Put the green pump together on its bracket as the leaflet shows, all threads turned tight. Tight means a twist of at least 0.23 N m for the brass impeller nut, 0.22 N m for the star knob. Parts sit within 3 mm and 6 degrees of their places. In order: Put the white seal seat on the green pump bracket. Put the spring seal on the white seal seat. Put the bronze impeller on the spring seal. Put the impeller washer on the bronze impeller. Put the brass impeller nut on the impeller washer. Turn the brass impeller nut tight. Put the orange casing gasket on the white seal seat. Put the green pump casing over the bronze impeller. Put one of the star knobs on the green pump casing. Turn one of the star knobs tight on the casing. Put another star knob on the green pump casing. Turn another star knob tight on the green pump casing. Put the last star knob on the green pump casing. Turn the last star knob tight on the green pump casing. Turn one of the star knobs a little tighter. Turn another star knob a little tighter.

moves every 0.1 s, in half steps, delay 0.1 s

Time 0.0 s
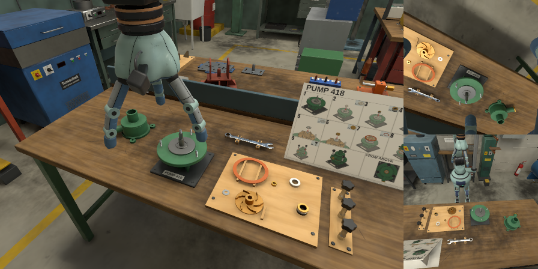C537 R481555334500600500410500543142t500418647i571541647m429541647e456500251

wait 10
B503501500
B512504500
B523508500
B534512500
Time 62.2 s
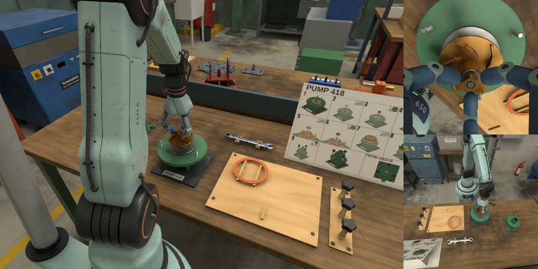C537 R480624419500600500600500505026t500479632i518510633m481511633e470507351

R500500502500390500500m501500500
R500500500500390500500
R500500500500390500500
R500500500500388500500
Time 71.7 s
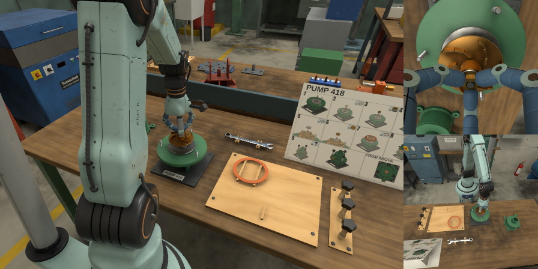C537 R480624419500600500421500439014t500484633i513507634m487507634e470507351

R500500500500584500500t500505497i491496494m508495494
R500500500500602502500i492497495m507495495
R500500500500608502500t500504498
R502500500500610500500
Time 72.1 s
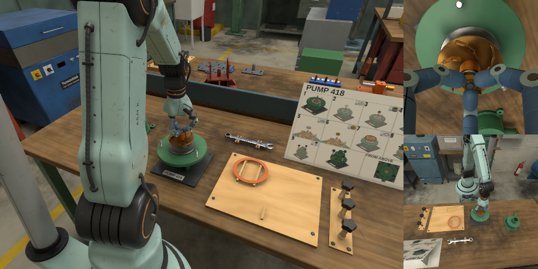C537 R480624419500600500400500501012t500485632i512506632m488507632e470507351

R502500500500608500500
R500500500500610500500
R502500500500610502500
R502500500500610502500
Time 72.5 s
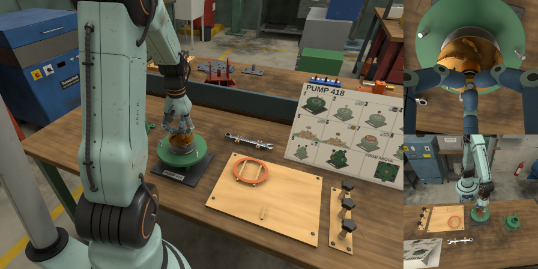C537 R480625419501600500426500567012t500485632i512506632m488507632e470507351

R502500500500608500500
R502500500500610500500
R500500500500612500500
R500500500500610500500
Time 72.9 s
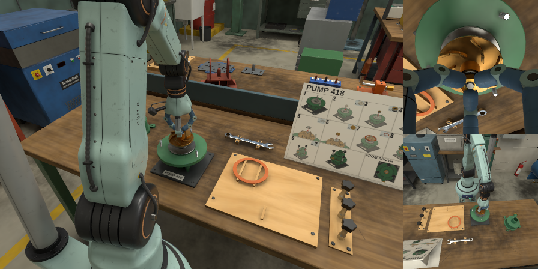C537 R480625419500600500511500599012t500485632i512506633m488507632e470507352

R502500498502610500500
R502500498502608500500
R500500498500610502500
R500500500500612502500
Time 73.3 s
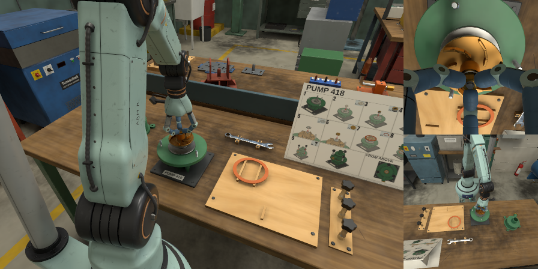C537 R480625419500600500574500567012t500485632i512506633m488507632e470507352

R500500498500612500500
R500500498500610500500
R500500500500610500500
R500500500500610500500
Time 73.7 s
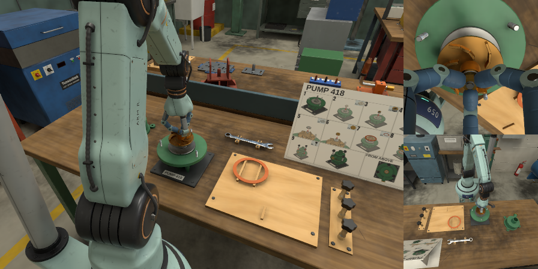C537 R480625419500600500598500478012t500485632i512506632m488507632e470507352

R500500500500610500500
R500500500500610500500
R500500500500608500500
R500500500500600500500
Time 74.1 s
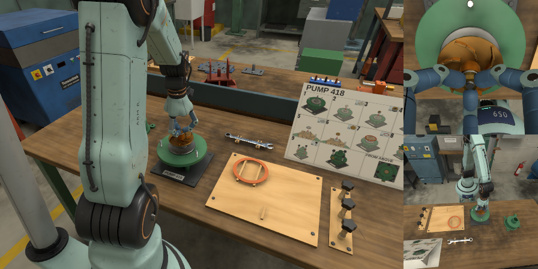C537 R480625419500600500549500413012t500485632i512506632m488507632e470507352

R500500500500564500500
hold
hold
hold
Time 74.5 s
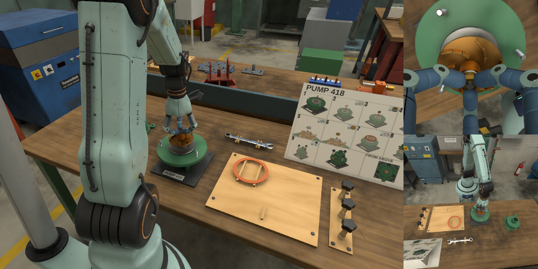C537 R480625419500600500512500401012t500485632i512506632m488507633e470507351

R500500500500496500500t500502499i496499497m504497497
R500500502500488500500t500499500i499500500m501500500
R500500502500466500500t500498500i502501500m498501500
R498500500500440500500t500496500i504502500m497502500
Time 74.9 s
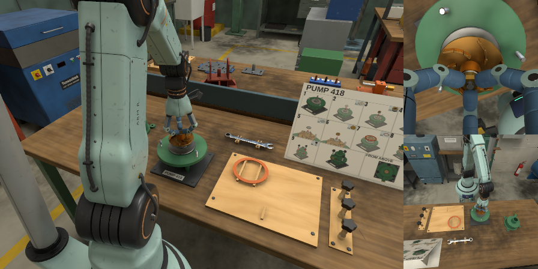C537 R480625419500600500520500402014t500484632i512507633m487507633e470507352

R498500500500416498500t500494500i506503499m495504499
R500500500500400498500t500497501i506503500
R500500500500392500500i503502500m497502500
R500500500500388500500
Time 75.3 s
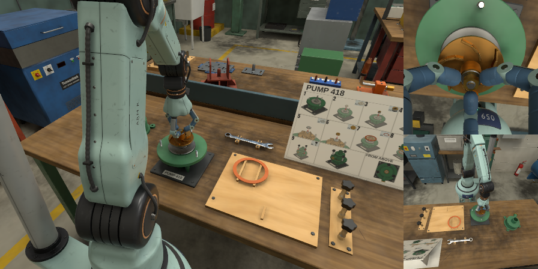C537 R480625419501600500577500436025t500479632i518510633m482510632e470507351

R500500500500388500500
R500500500498388500500
R500500500498390500500t500499500
R500500500500390500500
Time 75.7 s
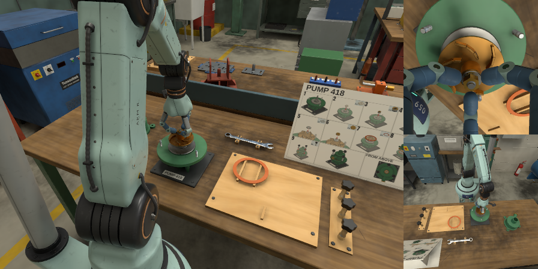C537 R480625419500600500599500515026t500480633i519511633m482510632e470507352

R500500500500388500500
R500500500500390500500
R500500500500390500500
R500500500500388500500
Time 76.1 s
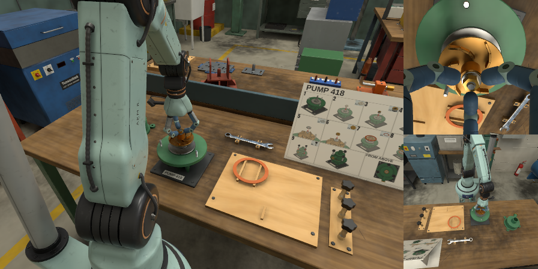C537 R480625419500600500554500584026t500479633i519511633m482510632e470507351

R500500500500388500500
R500500500500388498500
R500500500500390498500
R500500500498390500500
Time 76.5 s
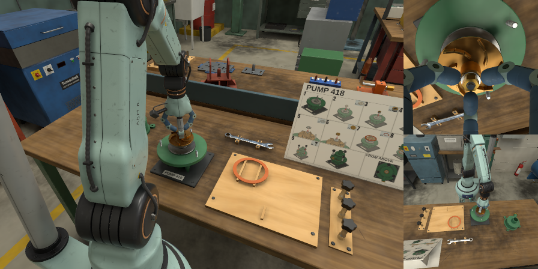C537 R480625419500600500473500596026t500479633i519511633m482510632e470507351

R500500500498390500500
R500500500500390500500
R500500500500390500500
R500500500500390498500
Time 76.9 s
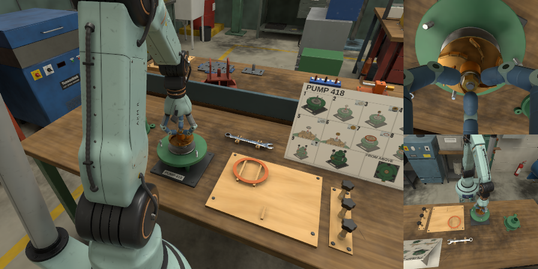C537 R480625419500600500410500544026t500479633i519511633m482510632e470507351

R500500500500388498500
R500500500500388500500
R500500500498388500500
R500500500498396500500
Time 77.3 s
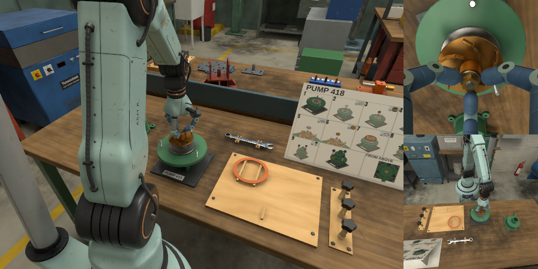C537 R480625419500600500408500461026t500479633i519511633m482510632e470507351

R500500500500436500500
hold
hold
hold
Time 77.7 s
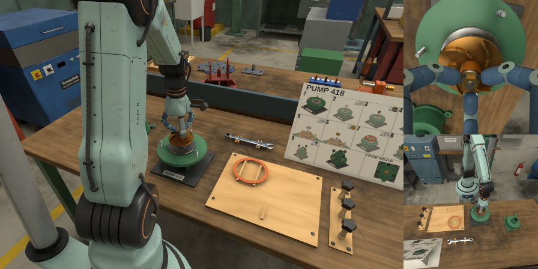C537 R480625419500600500430500429026t500479633i519511633m482510632e470507352

Rt500505500i496497500m504498500
hold
Rt500505500i496498500m504498500
R500500500500502500500t500504500i495498500m504497500
R500500500500508500500t500504500i495498500m504497500
